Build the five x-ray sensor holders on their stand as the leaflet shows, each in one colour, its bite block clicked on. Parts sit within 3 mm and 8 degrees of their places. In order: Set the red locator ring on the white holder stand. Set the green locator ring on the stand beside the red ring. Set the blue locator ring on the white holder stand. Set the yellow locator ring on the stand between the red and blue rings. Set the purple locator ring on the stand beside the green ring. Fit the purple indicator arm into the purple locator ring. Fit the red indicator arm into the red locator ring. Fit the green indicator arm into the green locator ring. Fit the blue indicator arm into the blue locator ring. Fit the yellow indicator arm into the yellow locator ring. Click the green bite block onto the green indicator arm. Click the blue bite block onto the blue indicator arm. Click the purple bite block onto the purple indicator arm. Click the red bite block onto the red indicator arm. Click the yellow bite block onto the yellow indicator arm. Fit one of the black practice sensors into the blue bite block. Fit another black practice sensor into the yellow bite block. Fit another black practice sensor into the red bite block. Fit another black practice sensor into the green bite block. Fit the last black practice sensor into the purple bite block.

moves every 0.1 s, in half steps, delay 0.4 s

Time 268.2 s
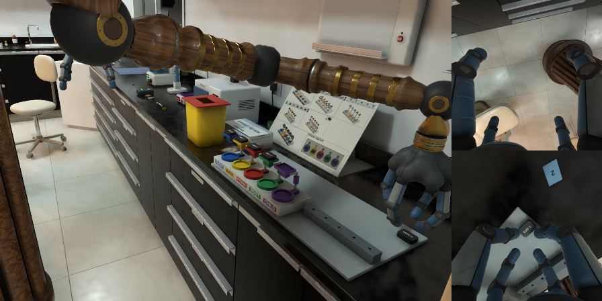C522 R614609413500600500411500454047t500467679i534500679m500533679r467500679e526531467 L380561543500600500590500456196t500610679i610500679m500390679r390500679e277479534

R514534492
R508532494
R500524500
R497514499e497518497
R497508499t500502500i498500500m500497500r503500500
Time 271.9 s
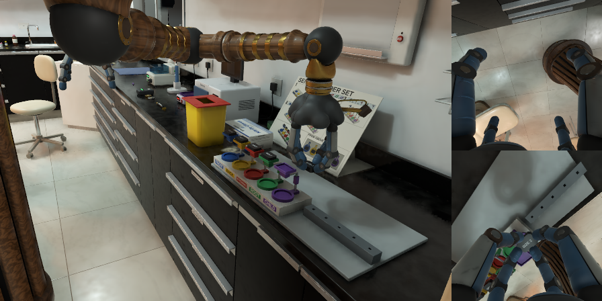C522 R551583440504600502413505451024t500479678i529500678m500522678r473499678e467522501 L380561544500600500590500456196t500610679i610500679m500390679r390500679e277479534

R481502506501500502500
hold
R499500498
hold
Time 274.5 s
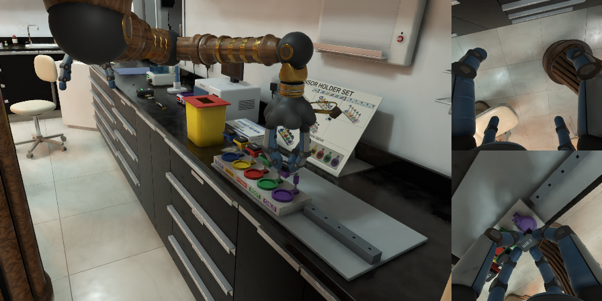C522 R544590444503600502413504450024t500478679i529499678m500522678r473500679e458526502 L380561544500600500590500456196t500610679i610500679m500390679r390500679e277479534

Rt500498500i502500500m500502500r498500500
Rt500498500i502500500m500502500r498500500
Rt500494500i505500500m500506500r495500500
Rt500494500i504500500m500506500r496500500
Rt500495500i502500500r499500500
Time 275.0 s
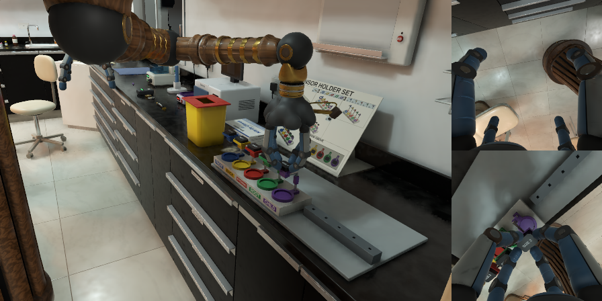C522 R544590444503600502413504450028t500476679i531499679m500524679r472500679e457526502 L380561544500600500590500456196t500610679i610500679m500390679r390500679e277479534

R501496497t500496500m500504500r499500500
R501486497t500492500i506501500m500508500r495500500
R500472496t500491500i507501500m500510500r492500500
R499452487i505500500m500508500
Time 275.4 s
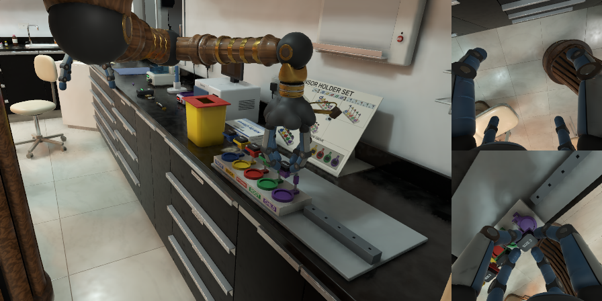C522 R544590444503600502413504450040t500470679i535499679m500529679r468500679e457526502 L380561544500600500590500456196t500610679i610500679m500390679r390500679e277479534

R496436480
R493422470e517464503
R493418464e522454501
R493430466e515422504
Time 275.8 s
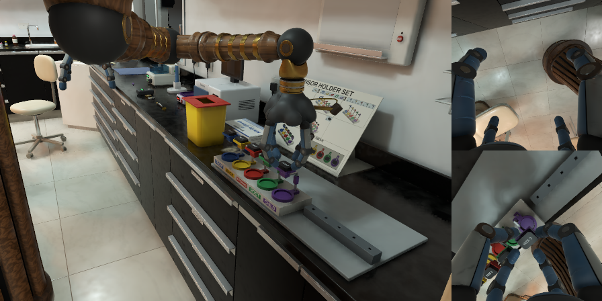C522 R544583444504600502413504450057t500461679i540500679m500538679r462500679e458522502 L380561544500600500590500456196t500610679i610500679m500390679r390500679e277479534

R493448470e511422500
R495466478
R500480485
R500494491
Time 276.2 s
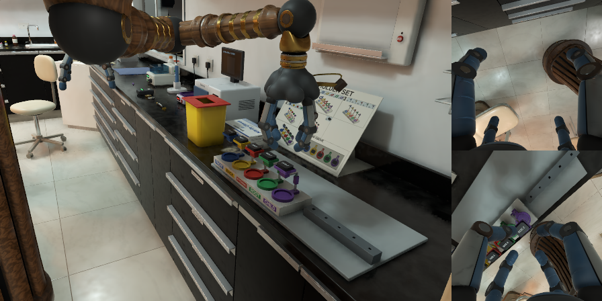C522 R542568438504600502413505450060t500460679i540500679m500540679r460500679e463509503 L380561544500600500590500456196t500610679i610500679m500390679r390500679e277478534

hold
hold
hold
hold
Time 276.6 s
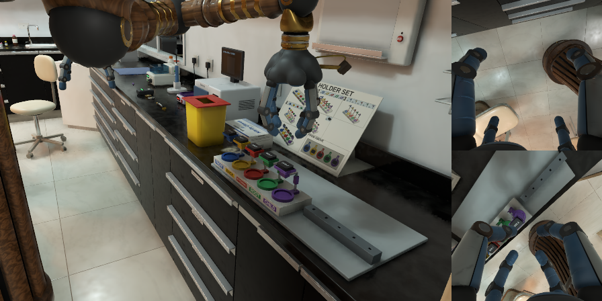C522 R541561434504600502413504450060t500460679i540500679m500540679r460500679e464503502 L380561544500600500590500456196t500610679i610500679m500390679r390500679e277479534

hold
hold
hold
hold
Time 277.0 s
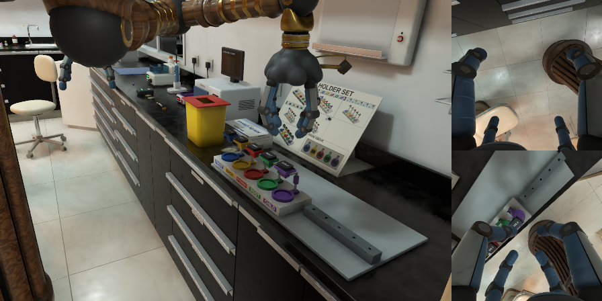C522 R541562434503600502413504450060t500460679i540500679m500540679r460500679e464503502 L380561544500600500590500456196t500610679i610500679m500390679r390500679e277479534

hold
hold
hold
hold
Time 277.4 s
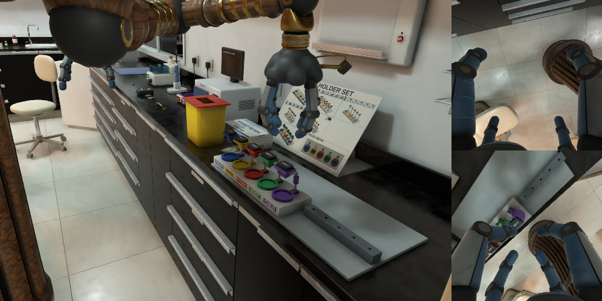C522 R541562434503600502413504450060t500460679i540500679m500540679r460500679e464503502 L380561544500600500590500456196t500610679i610500679m500390679r390500679e277479534

done
